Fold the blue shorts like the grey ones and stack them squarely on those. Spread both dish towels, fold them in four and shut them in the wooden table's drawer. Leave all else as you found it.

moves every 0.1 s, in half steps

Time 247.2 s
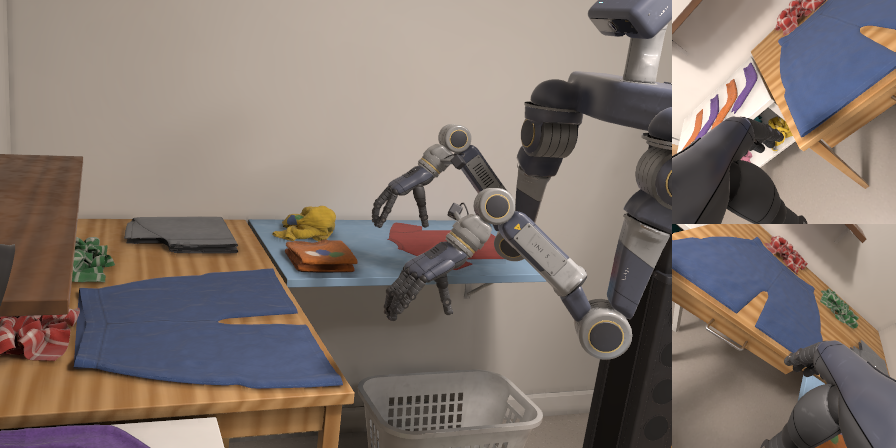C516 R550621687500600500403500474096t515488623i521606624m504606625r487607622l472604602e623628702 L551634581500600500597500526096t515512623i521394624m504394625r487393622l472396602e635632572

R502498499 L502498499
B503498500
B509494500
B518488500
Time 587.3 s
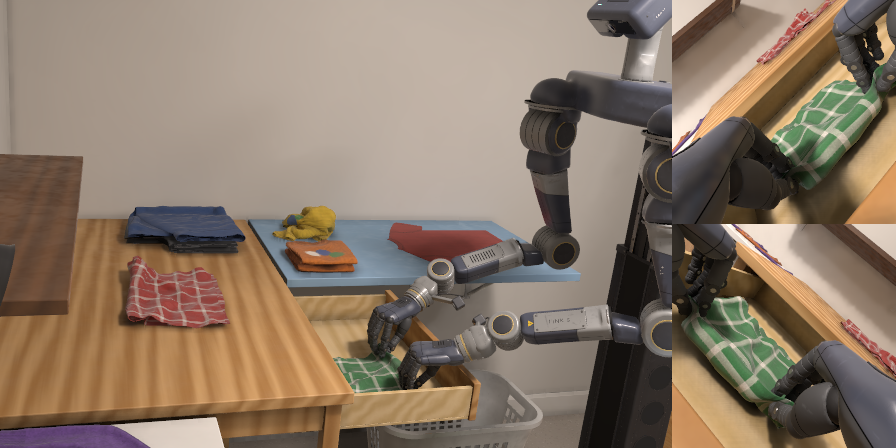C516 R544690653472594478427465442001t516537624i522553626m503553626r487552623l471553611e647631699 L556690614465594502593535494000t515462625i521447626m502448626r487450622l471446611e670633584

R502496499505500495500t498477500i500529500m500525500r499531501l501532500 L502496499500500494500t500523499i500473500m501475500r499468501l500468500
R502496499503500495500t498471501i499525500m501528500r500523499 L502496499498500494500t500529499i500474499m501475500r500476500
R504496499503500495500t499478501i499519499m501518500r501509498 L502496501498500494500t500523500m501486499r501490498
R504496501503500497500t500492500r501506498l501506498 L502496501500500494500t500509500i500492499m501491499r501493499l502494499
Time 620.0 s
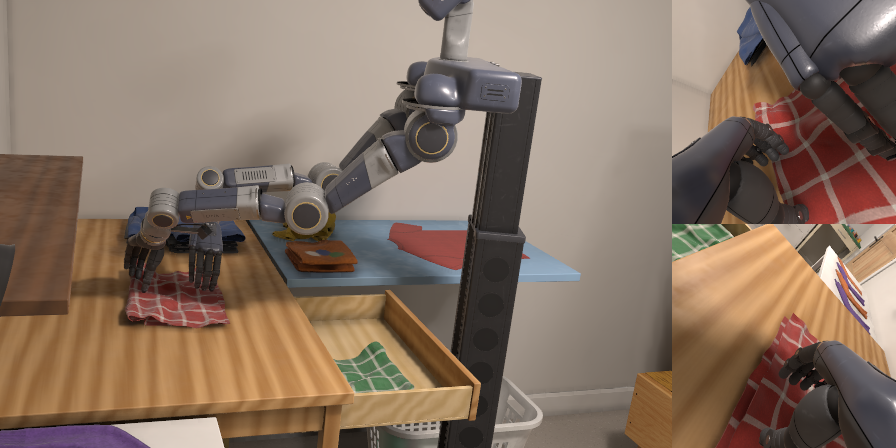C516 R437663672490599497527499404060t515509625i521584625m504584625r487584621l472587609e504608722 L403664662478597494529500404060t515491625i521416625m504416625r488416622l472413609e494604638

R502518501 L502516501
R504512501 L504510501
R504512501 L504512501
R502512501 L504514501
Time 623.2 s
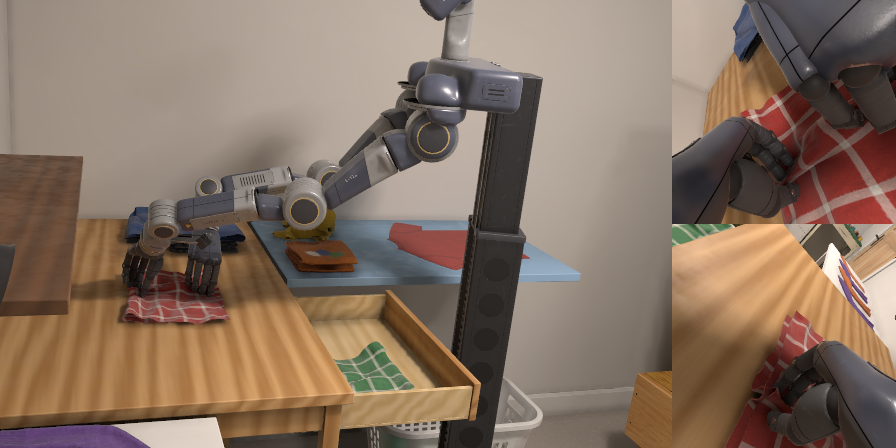C516 R437668671489599496527499404013t514529625i521562626m504551626r487550622l472552610e503606721 L402668662478597495529501404013t515468625i521434625m504444627r488449622l472451609e493602638

Ri500493499 Lt500497499i500505500m500508499
Ri500492499 Li500507499m500504498
Ri500493499 Li500507500
Rt501511498i500496499m500497499
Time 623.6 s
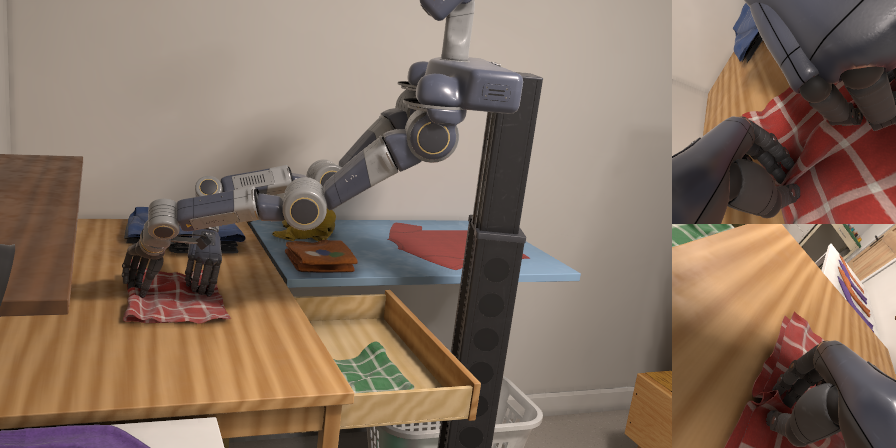C516 R437668671489599496527499404010t515528625i521557626m504548626r487547622l472549610e503606721 L402668662478597495529501404011t514469625i521439626m504447627r488452622l472451609e493602638

Rt502524493i499490496m501493497 Lt502483495i500506497m500507497r500498500l500497500
Rt504536486i499484493m501490495 Lt503471489i500512494m501511495
Rt504536484i499484492m501489494 Lt505464483i499517492m501513494
Ri499484493 Li499515494
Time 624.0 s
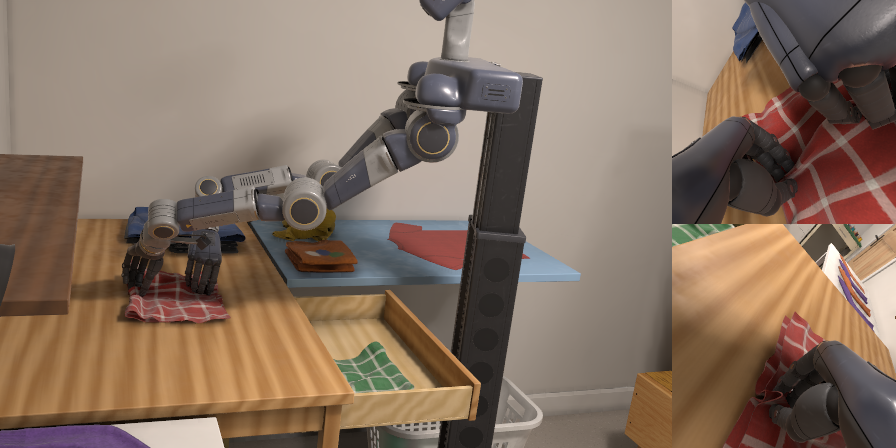C516 R437668671489599496527499404000t515535624i520554625m503547626r487547622l472549610e503606721 L402668662478597494529501404002t514463624i521443624m504448626r488451622l472449609e493602638

hold
Ll500501500
Ri501484493 Lr500501500
hold
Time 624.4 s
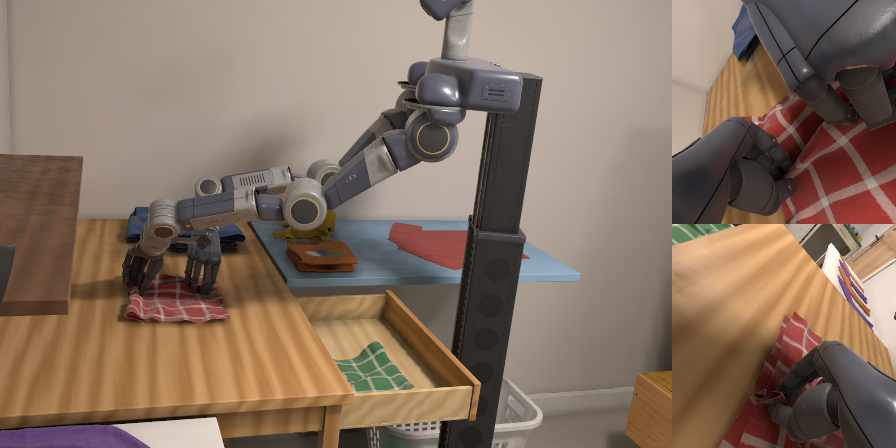C516 R437668671489599496527499404000t517535624i520553625m508548626r487547622l472549610e503606721 L402668662478597494529501404001t513462623i520444624m501448626r488451622l472449609e493602638

hold
hold
hold
Rt501533484
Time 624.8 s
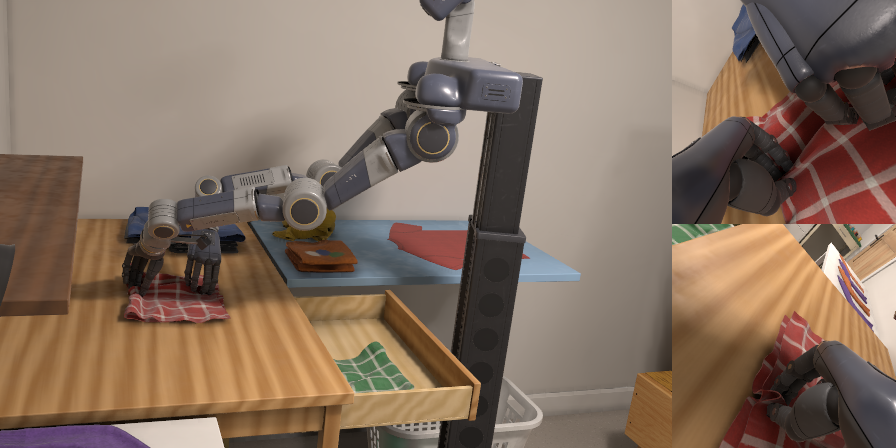C516 R437668671489599496527499404000t518535624i524553625m508548626r487547622l472549610e503606721 L402668662478597494529501404001t513462623i520444624m501448626r488452622l472449609e493602638

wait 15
R507498504 L504496499
R507486504 L504484499
R507478502 L504474501i500514494
R506472500 L507470502m504514493
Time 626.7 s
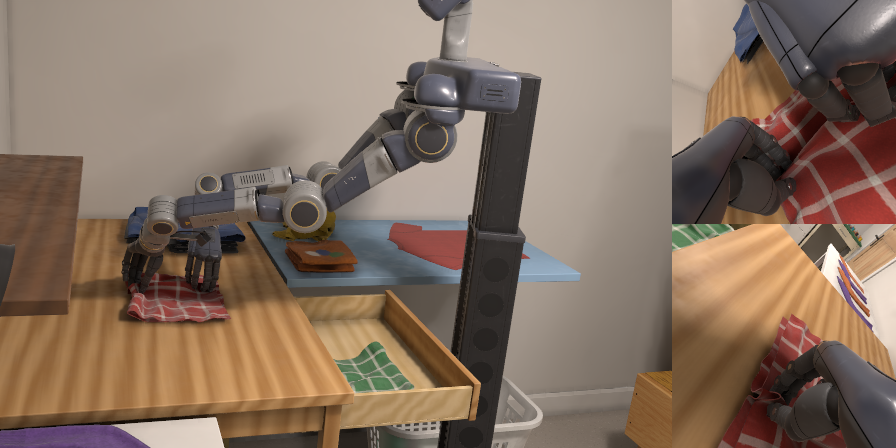C516 R437666672490599497527499404000t518535624i524552625m508549626r487547622l472549610e504608722 L402666662478597494529501404001t514461623i520444624m501447627r488452622l472449609e494604638

R504470501 L506470500
R504470501 L504468501t506468484
R505466503 L504464501
R509460504499500502500 L507462502501500502500
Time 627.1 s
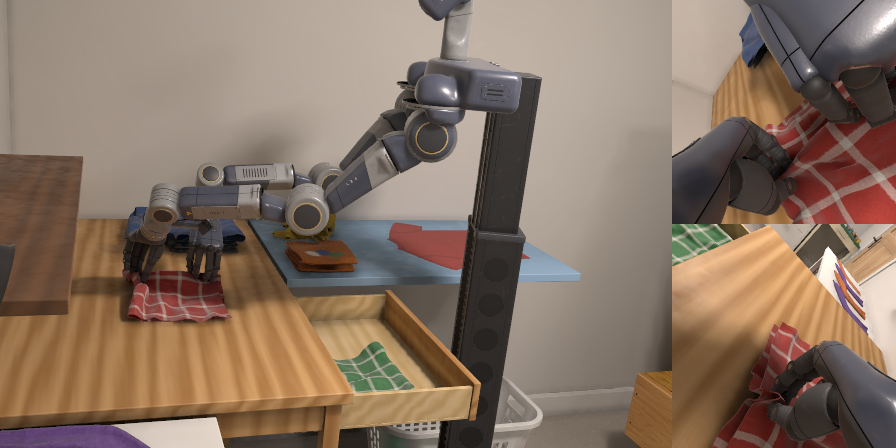C516 R438659672490599497527499404000t518535624i524552625m508549626r487547622l472549610e505608722 L403659662478597494529501404000t514461623i520443624m501447627r488452622l472449609e495605639

R509456504499500504500 L509458502
R509458502499500504500 L509456504501500502500
R509458502499500504500 L509456502499500502500
R509458502499500504500 L509458502499500502500
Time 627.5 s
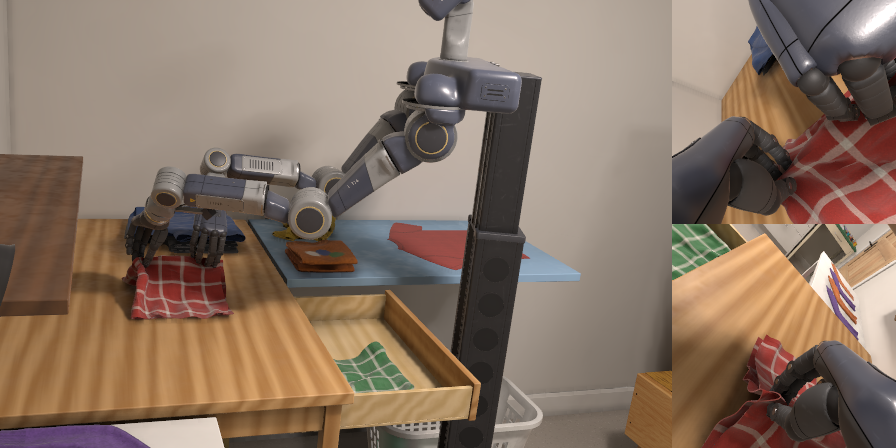C516 R439649672486599496527500404000t518535624i524552625m508549626r487547622l472549610e507610722 L404649662476597494529501404000t514461623i521443624m501447627r488452622l472449609e497607639

R509458502499500504500 L507458502
R509458504499500504500 L509458504501500502500
R512458505499500504500 L510458506501500504500
R512460507499500504500 L512460507499500504500
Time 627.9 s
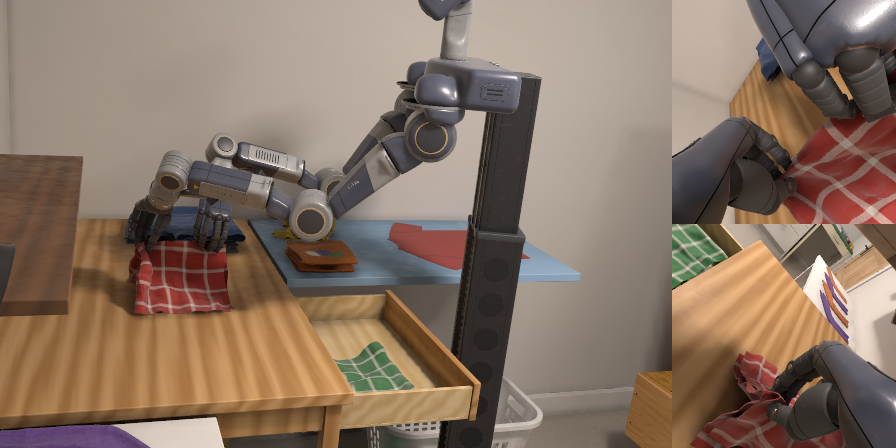C516 R440640673483598495527500404000t518535624i524552625m508549626r487547622l472549610e508612723 L406640663474596494529502404000t514461623i521443624m501447627r488452622l472449609e497608639

R512460507499500504500 L514458507499500504500
R514460507499500504500 L514460505499500504500
R514460507498500507500 L512460505499500504500
R512460507 L512460507501500504500
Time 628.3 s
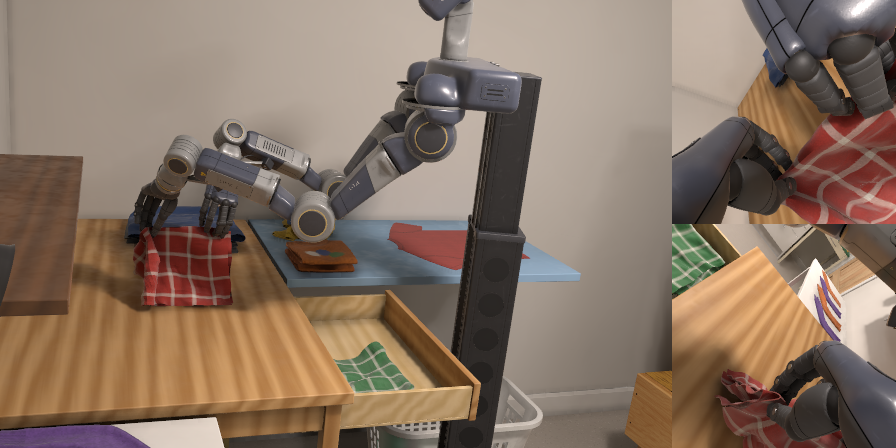C516 R442632674479598494527500404000t518535624i524552625m508549626r487547622l472549610e509613723 L408633664471596493529502404000t514461623i521443624m501447627r488452622l472449609e498609640

R512460507499500504500 L512460507501500504500
R512464505499500504500 L512464507499500504500
R509478504 L509476504
hold
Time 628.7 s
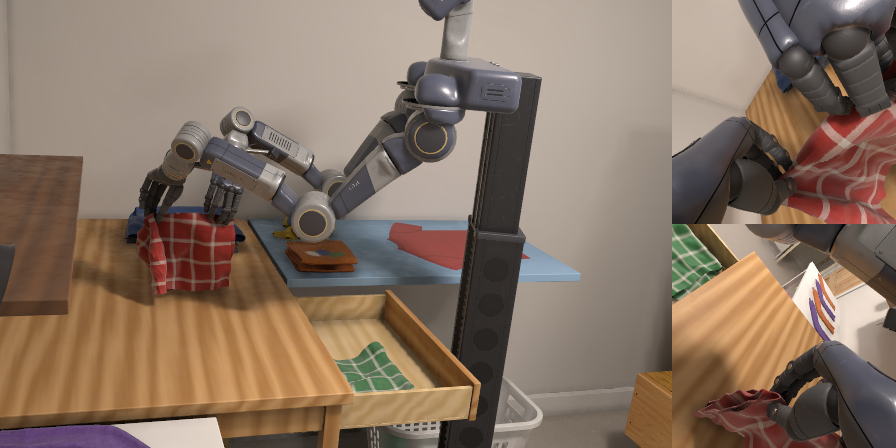C516 R444625675476597493527500404000t518535624i524552625m508549626r487547622l472549610e508612723 L410624665468595494529503404000t514461623i521443624m501447627r488452622l472449609e499609641

hold
R502500501501500502500
hold
hold
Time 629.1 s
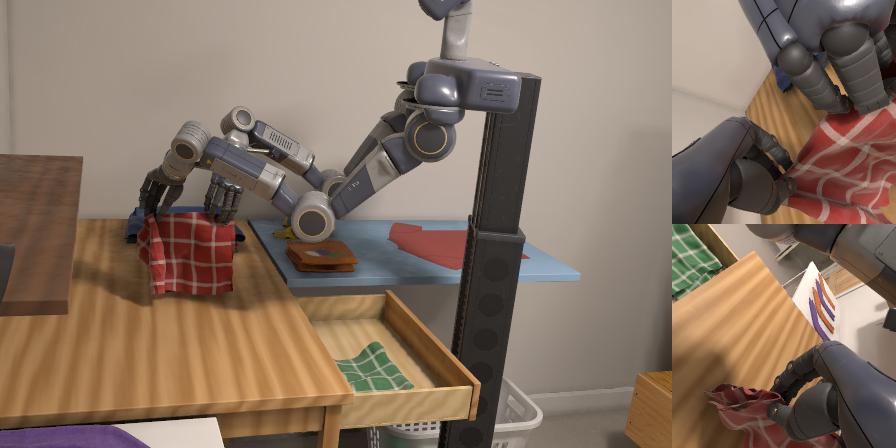C516 R444624675475597493527500404000t518535624i524552625m508549626r487547622l472549610e508613723 L410624665468595493529503404000t514461623i521443624m501447627r488452622l472449609e499609641

hold
hold
B499500500
B494499500
